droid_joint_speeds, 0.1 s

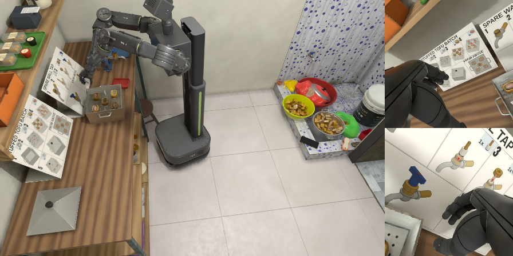R joints 105 33 -122 100 58 -69 109, 586 -167 136, 3 3 -100, 86 -50 1, 30, tips 13 18 104, 20 61 105, 5 61 106, -8 34 56, -18 33 50. L joints 151 39 -122 108 104 -70 62, 487 142 436, 0 0 -100, -100 0 0, 81, tips 13 10 103, 18 -89 104, 3 -90 105, -11 -90 102, -24 -88 86. Torso joints 740. Base. Camera 476 1242 1266, -25 -55 -80, -91 42 0

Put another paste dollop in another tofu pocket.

[0.03, 0.56, -0.12, 0.16, -0.12, -0.03, 0.11, 0.62, 0.000, 0.000, 0.000, 0.000, 0.000, 0.000, 0.000, 0.000, 0.000, 0.000, 0.000, 0.000, 0.000, 0.000, 0.000, -0.01, 0.01, -0.01, 0.02, -0.01, 0.01, 0.01, 0.00, 0.000, 0.000, 0.000, 0.000, 0.000, 0.000, 0.000, 0.000, 0.000, 0.000, 0.000, 0.000, 0.000, 0.000, 0.000, 0.007, 0.000, 0.000, 0.00]
